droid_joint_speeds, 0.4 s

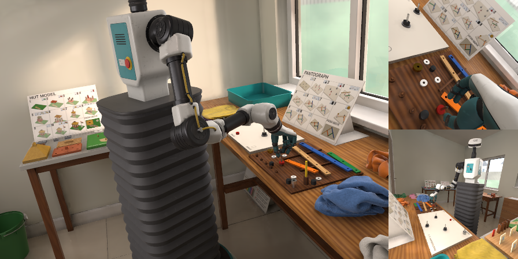R joints -21 24 113 16 -54 11, 345 -326 67, 0 0 -100, 100 1 0, 27, tips 15 26 124, 24 68 125, 6 68 125, -10 40 66, -21 39 60. Torso joints 443. Base. Camera -593 -1126 634, 52 78 -34, 80 -59 -12

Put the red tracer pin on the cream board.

[0.05, -0.14, -0.26, -0.03, 0.18, -0.15, 0.80, 0.000, 0.011, 0.000, 0.000, -0.013, 0.000, 0.000, -0.013, 0.000, 0.000, 0.000, 0.000, 0.000, 0.000, 0.000, 0.000, 0.000, 0.000, 0.000]
